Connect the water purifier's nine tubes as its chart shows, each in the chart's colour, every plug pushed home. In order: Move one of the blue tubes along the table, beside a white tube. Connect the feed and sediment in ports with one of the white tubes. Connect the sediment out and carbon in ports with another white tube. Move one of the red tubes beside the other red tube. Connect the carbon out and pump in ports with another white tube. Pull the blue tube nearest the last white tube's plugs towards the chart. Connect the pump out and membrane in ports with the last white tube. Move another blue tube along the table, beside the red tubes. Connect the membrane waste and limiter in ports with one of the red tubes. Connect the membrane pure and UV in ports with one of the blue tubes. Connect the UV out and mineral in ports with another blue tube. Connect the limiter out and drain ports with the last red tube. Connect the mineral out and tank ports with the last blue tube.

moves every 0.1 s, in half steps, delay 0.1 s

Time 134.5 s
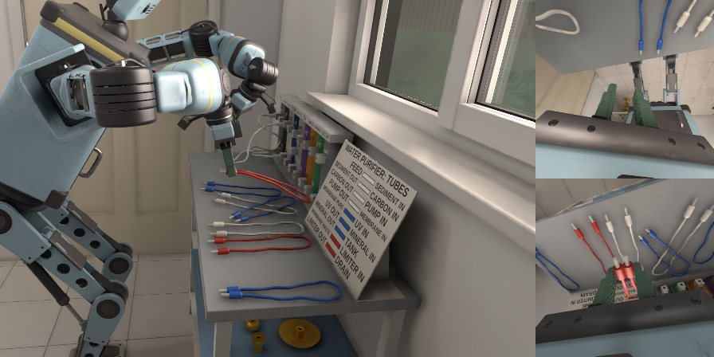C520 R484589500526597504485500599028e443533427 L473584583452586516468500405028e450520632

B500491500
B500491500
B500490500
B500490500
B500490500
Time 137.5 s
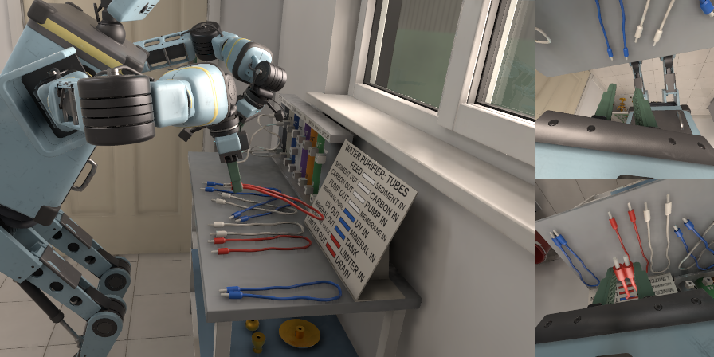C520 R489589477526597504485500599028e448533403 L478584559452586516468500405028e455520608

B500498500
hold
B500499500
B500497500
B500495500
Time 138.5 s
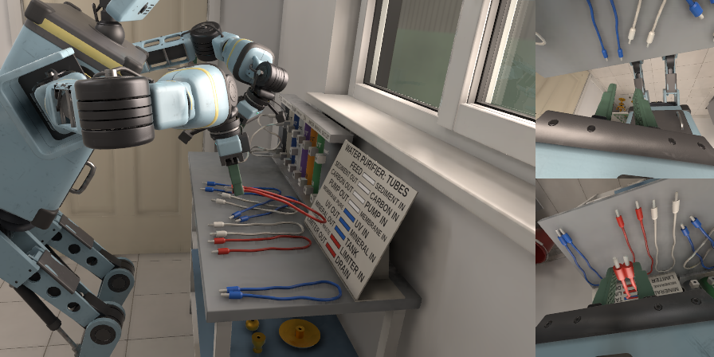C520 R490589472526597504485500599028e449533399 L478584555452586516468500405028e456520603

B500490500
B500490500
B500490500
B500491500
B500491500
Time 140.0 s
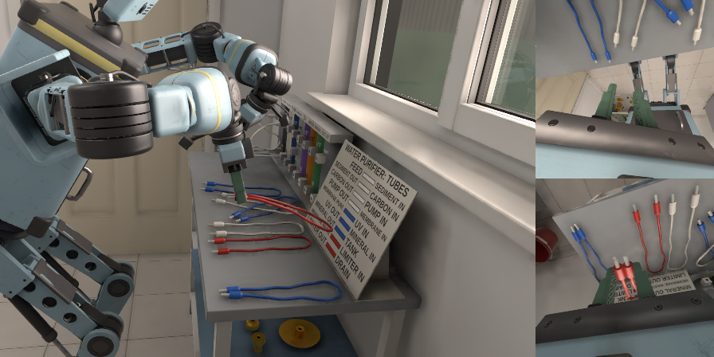C520 R492589462526597504485500599028e451533388 L480584544452586516468500405028e458520593

B500491500
B499490500
B499491500
B500492500
B500494500
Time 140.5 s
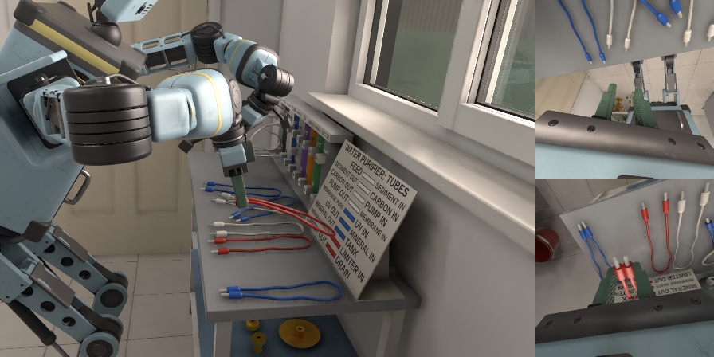C520 R493589456526597504485500599028e452533383 L481584539452586516468500405028e459520588

B500496500
hold
hold
hold
hold
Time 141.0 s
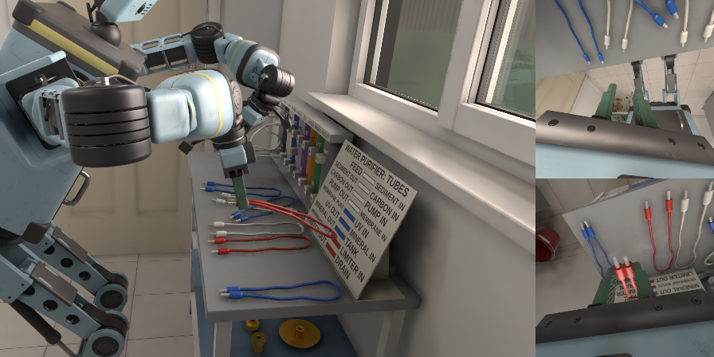C520 R493589455526597504485500599028e452533381 L481584538452586516467500405028e459520586

hold
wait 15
R500516500
R502534500
R504560499
R502580500502500500500
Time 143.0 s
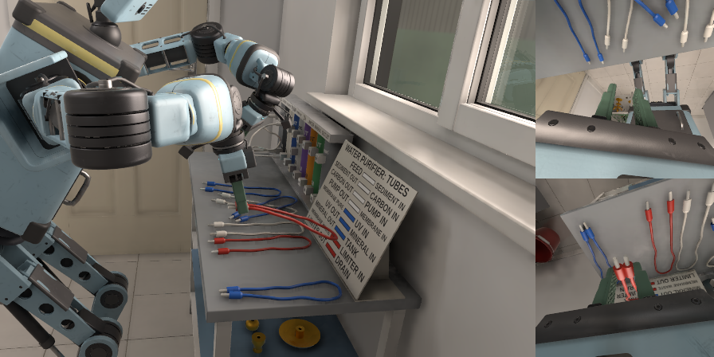C520 R493593455526597504485500599028e452534382 L481584538452586516468500405028e459520586

R498590498
R491586497e506524501
R485582497e507522505
R481576497e507524505
R483566497e507522505
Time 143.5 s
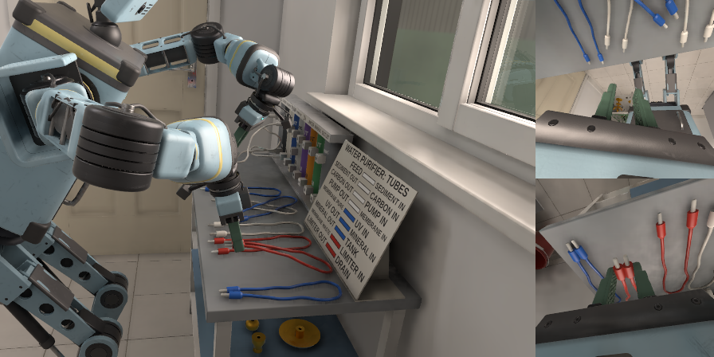C520 R492615455526597504485499599028e455542382 L481584538452586516467500405028e459520586

R489552498
R494534499
R498520498
R500510498
hold
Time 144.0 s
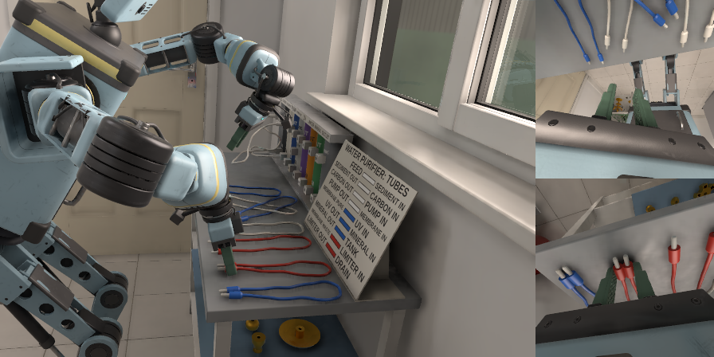C520 R490628454526597505485499599028e456546383 L481584538452586516468500405028e459520586

hold
hold
hold
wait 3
R500502500500500500514
hold
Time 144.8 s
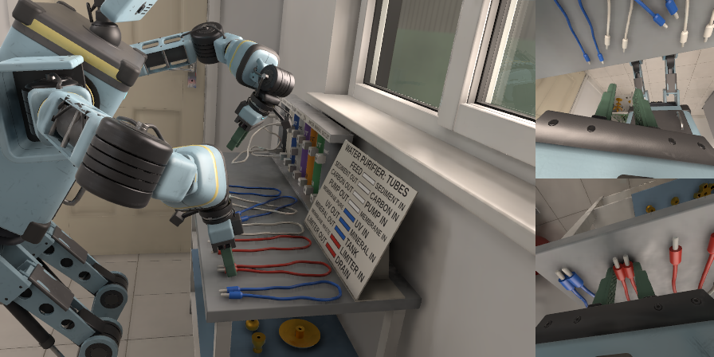C520 R490628454526596505485499599028e456546383 L481584538452586516468500405028e459520586

hold
hold
R500498498 L500502498
R500490498 L499506494500498500500
R502474500 L500512490500494500500
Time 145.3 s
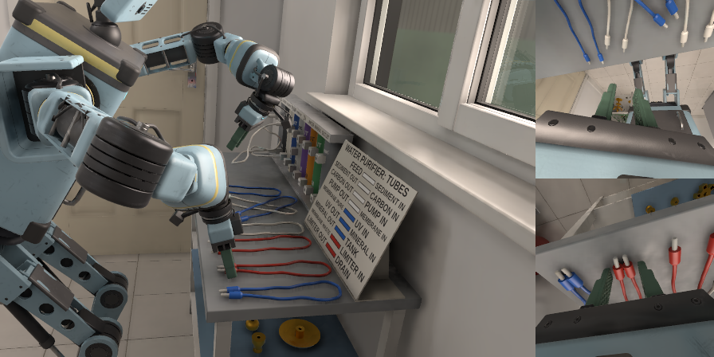C520 R489628454526597505485499599042e456546383 L481584538452586516468500405028e459520586

R502460502500504500500 L499518484500490500500
R500452500498514498500 L498524478500488500500
R500450498495528497500 L497530472500484500500
R502456500493546495500 L497534470500484500500
R498468500489566494500e548482540 L499534470500484500500
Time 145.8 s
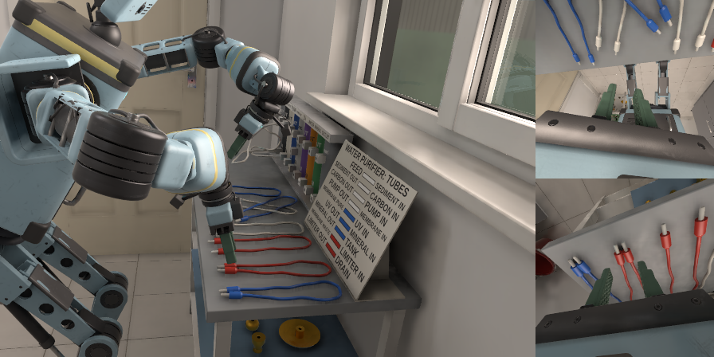C520 R489617454527596500496501600042e455543383 L481590533451586512477500403028e460523584

R498478502486578492500e564476562 L498534468500482500500
R499480504485584495500 L498534468500482500500
R497482505484588499500 L498536468500484500500
R495484507484588501500 L498534468500484500500
R497484507484588503500e542490562 L497534464500484500500
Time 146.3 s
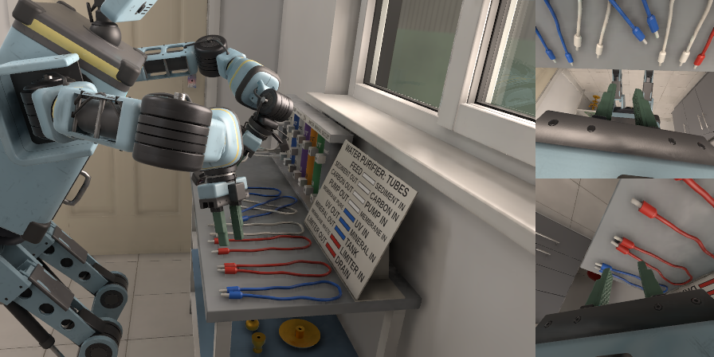C520 R489611455519593470563512577042e470539398 L480599524450586504492501400028e462529580

R495484507485588505500 L499534464498482500500
R495482507487586506500 L499534464498482500500
R496482509489586508500 L497534464500484498500
R496484509490586512500 L497534462500484498500
R495484507492584514500e500502500 L499534462500484500500
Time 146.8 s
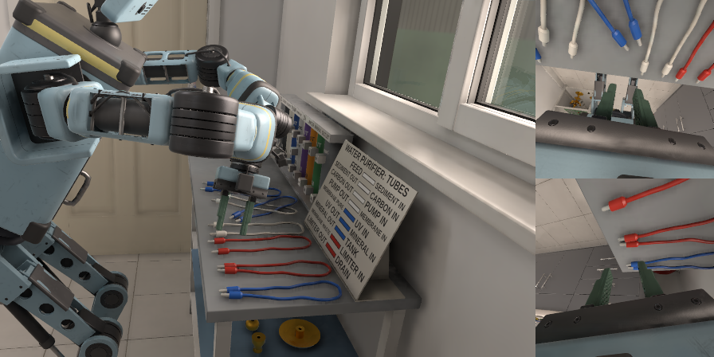C520 R487606457481588457597523505042e478538409 L480608515450586496508500400028e463535575

R495484507496580513500e494498489 L500532467500484500500
R495488507498570511500 L499528472500486500500
R497492507500554510500 L496522478500488500500
R499492506501536506500 L499510486
R498496502501520504500 L499508492500496500500
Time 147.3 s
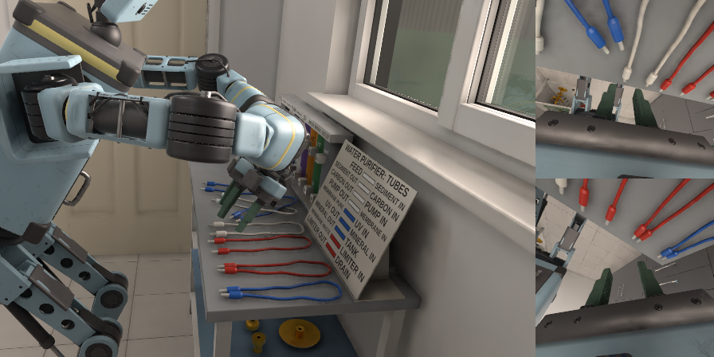C520 R486602459447582479575533442042e477540407 L479616506451586489522500402028e464541570

hold
hold
hold
L496512503
L492528503500502500500
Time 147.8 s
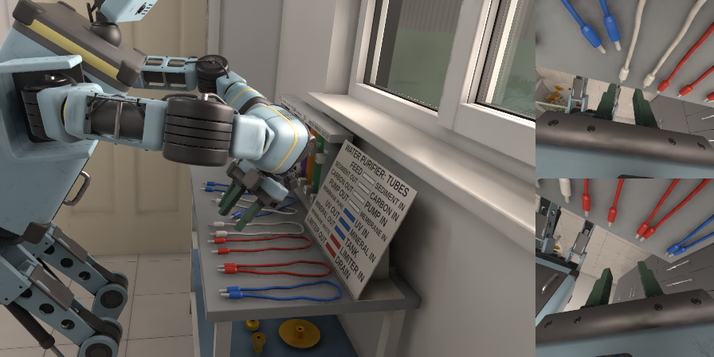C520 R486601459444581484569535436042e476540406 L479617505451586488524500403028e464542570

L492544503
L492550503500502500500
L496542503
L498528502
L500514500
